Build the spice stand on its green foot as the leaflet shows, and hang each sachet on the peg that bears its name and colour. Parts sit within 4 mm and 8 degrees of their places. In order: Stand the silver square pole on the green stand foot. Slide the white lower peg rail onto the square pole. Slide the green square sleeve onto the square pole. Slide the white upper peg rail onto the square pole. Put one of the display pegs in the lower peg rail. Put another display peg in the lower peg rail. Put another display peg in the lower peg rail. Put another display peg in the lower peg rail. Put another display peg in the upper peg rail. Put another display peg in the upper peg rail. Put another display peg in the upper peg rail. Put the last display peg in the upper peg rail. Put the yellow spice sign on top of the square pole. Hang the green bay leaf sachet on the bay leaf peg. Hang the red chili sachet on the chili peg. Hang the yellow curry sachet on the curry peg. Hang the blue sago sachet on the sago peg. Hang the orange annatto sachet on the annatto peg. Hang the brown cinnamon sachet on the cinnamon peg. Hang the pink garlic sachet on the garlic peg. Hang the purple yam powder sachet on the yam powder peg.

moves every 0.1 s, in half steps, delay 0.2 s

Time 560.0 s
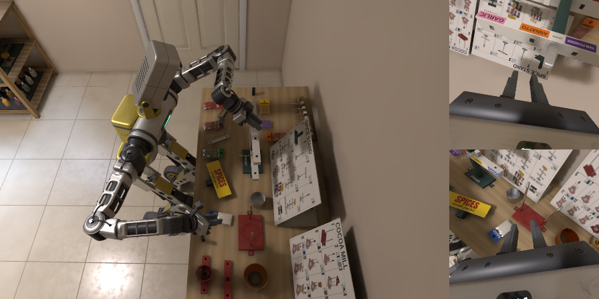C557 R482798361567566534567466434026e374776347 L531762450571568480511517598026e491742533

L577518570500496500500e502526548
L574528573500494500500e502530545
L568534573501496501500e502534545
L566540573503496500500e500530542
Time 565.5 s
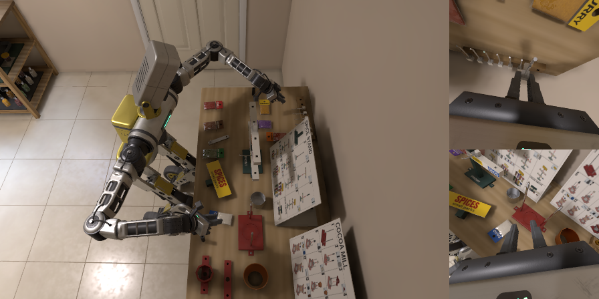C557 R482798361567566534567466434026e374776347 L562824534567574504494500600015e474775582

L407476457
L410472451
L413468445501502501500
L419464440
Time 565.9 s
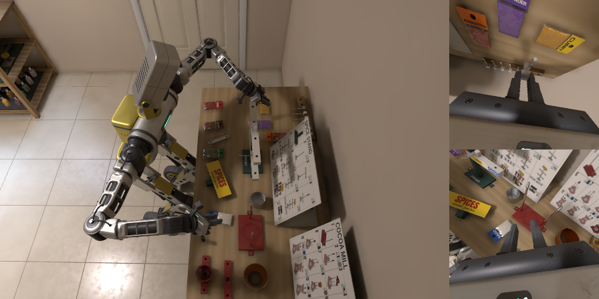C557 R482798361567566534567466434026e374776347 L541819525567574503495501600015e469775586

L426462436
L432460430e546474461
L439462423500502500500e556464440
L453468412e566462422
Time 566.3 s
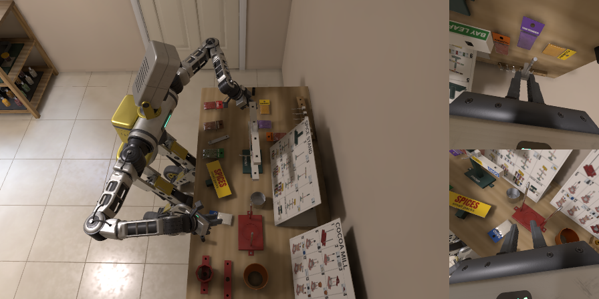C557 R482798361567566534567465434026e374776347 L524810511567574503496500600015e475771581

L467478403e570470403
L490492398499502501500e563480396
L511504397e552486396
L528512400500502500500e542498403
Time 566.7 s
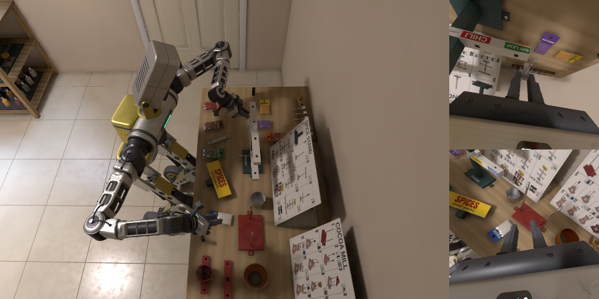C557 R482798361567566534567465434026e374776347 L517805490567574502497500600015e490764561

L534518408e531504411
L531520425e521508430
L519516445e512506449
L503510472
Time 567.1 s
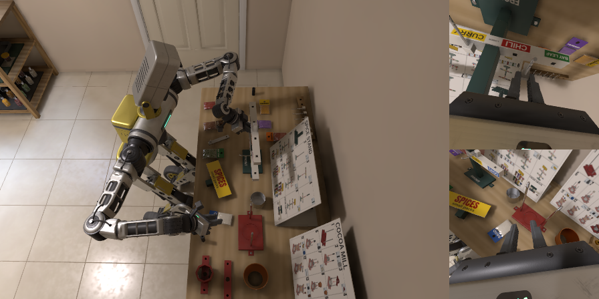C557 R482798361567566534567466434026e374776347 L523809470567574502497499600015e497764541

L492506497
L491502506500502500500
hold
hold
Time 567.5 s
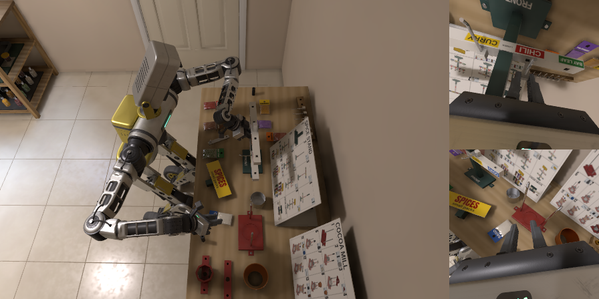C557 R482798361567566534567466434026e374776347 L523810467567574501498500600015e498765538

L500502500
L499504501
L499508501
L500510500
L500512500
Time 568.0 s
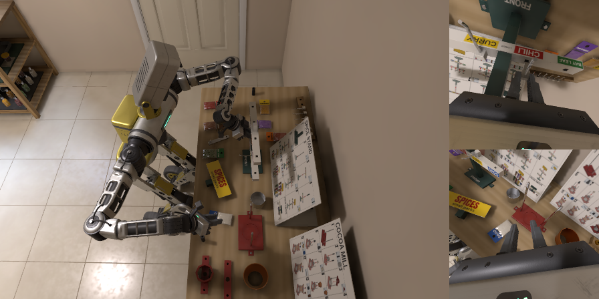C557 R482798361567566534567466434026e374776347 L523810467567574501499500600015e498765538

L500514500
hold
hold
L500500500
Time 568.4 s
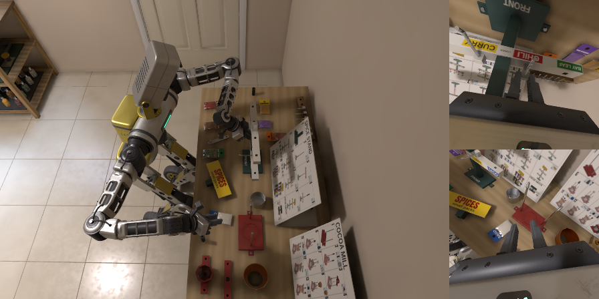C557 R482798361567566534567466434026e374776347 L523813467567574501498500600015e498767538

hold
hold
L501506499500502500500
L503514500
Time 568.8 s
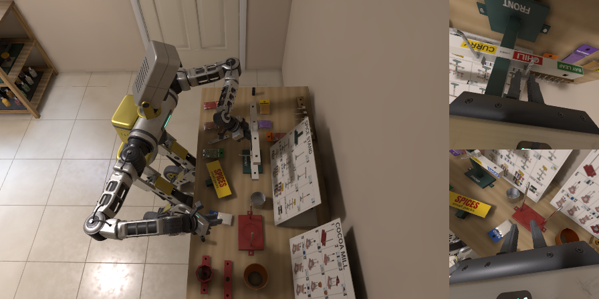C557 R482798361567566534567466434026e374776347 L523814467567574501498500600015e498767538

L503514500500502500500
L503510500
L503506500
L501504501500500500511
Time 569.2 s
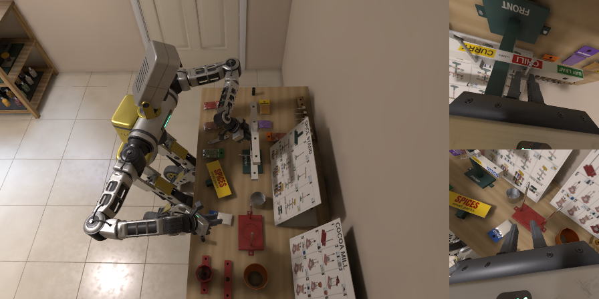C557 R482798361567566534567466434026e374776347 L523816467567574500500500600015e498768538

L500502500
hold
hold
hold
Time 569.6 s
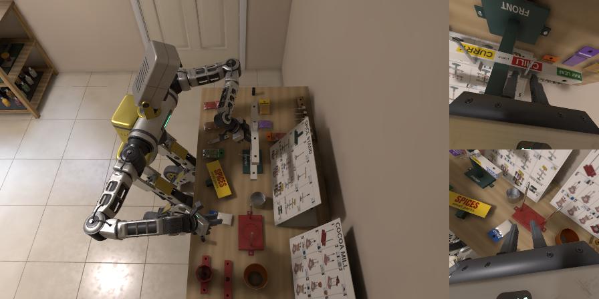C557 R482798361567566534567466434026e374776347 L523817467567574500500500600026e498769538

hold
L492490500
L480478500
L465460501
L452442502e496464496
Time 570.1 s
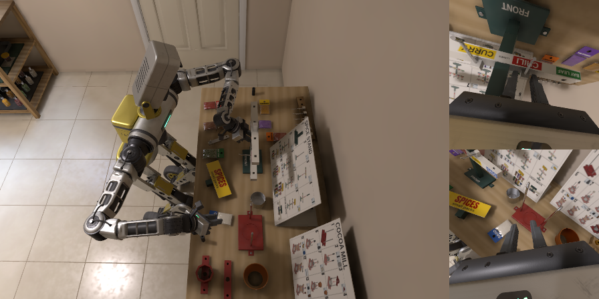C557 R482798361567566534567466434026e374776347 L521814467567574500500500600026e498767538

L446426508e487438496
L450416515e476412507
L467412529500498500500e467414526
L488412545e460428548
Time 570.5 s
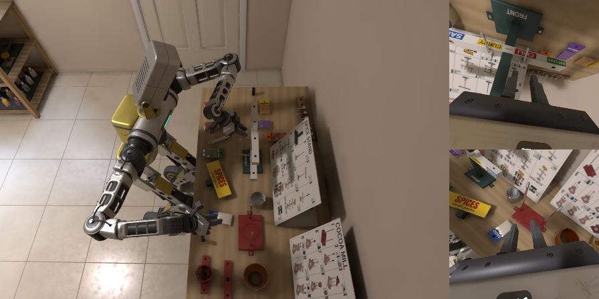C557 R482798361567566534567466434026e374776347 L510799469567574500500500600026e495754538

L515420555e457450567
L536430563500498500500e462478573
L552444570500496500500
L560456573
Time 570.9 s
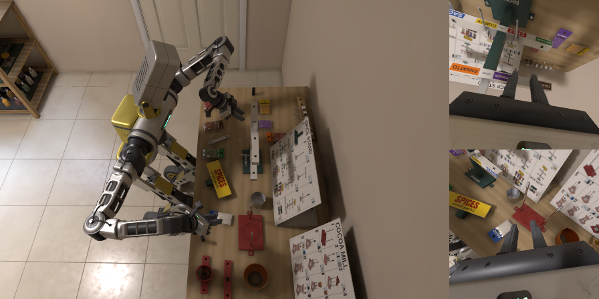C557 R482798361567566534567466434026e374776347 L512781481567574501499500600026e487743552

L567474574500498500500
L571492573
L573514569501498501500
L574532564
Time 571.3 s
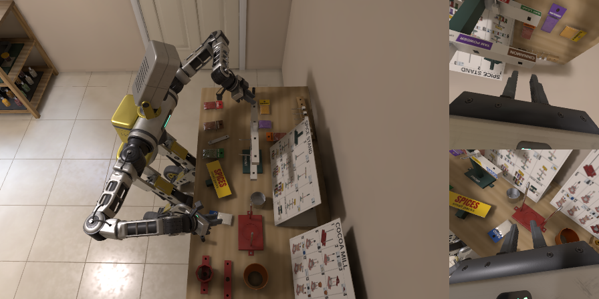C557 R482798361567566534567466434026e374776347 L527775497567574501498500600026e482750566

L576542557501496499500
L577544553
L579546549
L580546545499498499500
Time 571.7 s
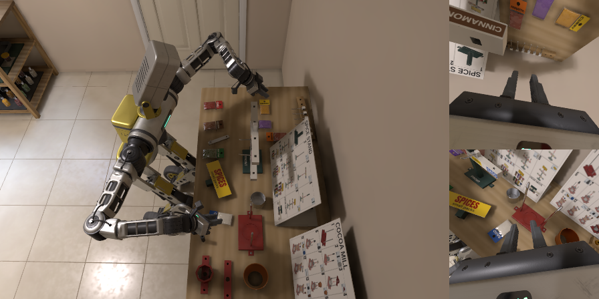C557 R482798361567566534567466434026e374776347 L544783510567574504495499600026e480758573

L582548541
L583548539500498500500
L583548539e513510487
L582548535
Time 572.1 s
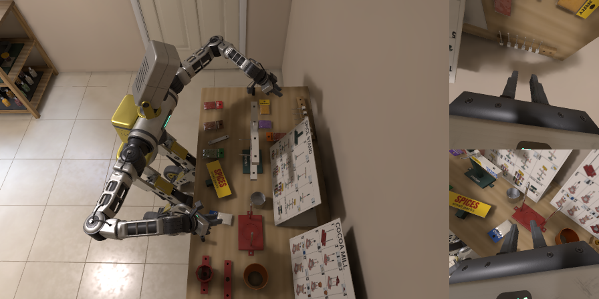C557 R482798361567566534567465434026e374776347 L562794520567575504494500600026e481764574

L580550533499498499500
L580556533
L576562532
L572566528
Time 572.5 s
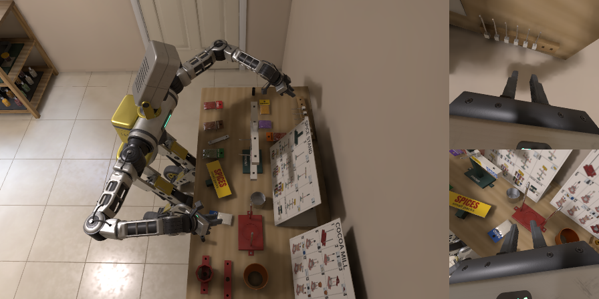C557 R482798361567566534567465434026e374776347 L580805529566575505493500600026e485768569

L565574523
L555580519
L539582515
L524578507
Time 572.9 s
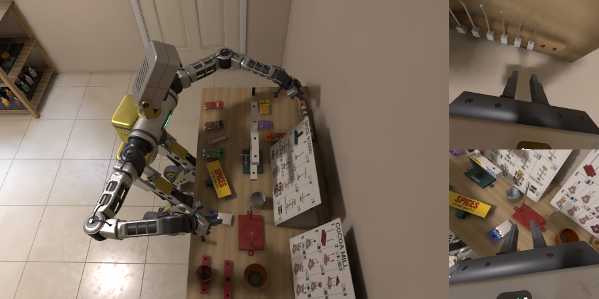C557 R482798361567566534567465434026e374776347 L594822535567574505493500600026e491775561

L514558500e509520477
L506536497500498500500e509512483
L501514499e501504493
L500506500500500500500
